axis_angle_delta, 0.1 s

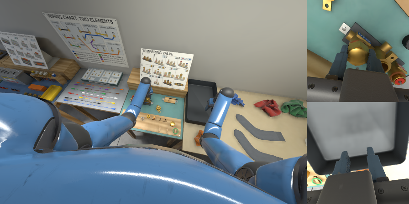R 530 -361 141, 0 0 -100, 0 -100 0, 36. L 578 160 80, 0 0 -100, -48 88 0, 38. Base. Head 11 60. Camera 96 12 882, 49 9 -87, 19 -98 0

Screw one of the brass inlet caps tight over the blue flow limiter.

right position: 0.0 0.0 0.0
left position: 0.0 0.0 0.2; rotation: 0.00 0.02 -1.00 0.9; gripper: 3.0
base: 0.0 0.0 0.0
head: -0.1 0.0
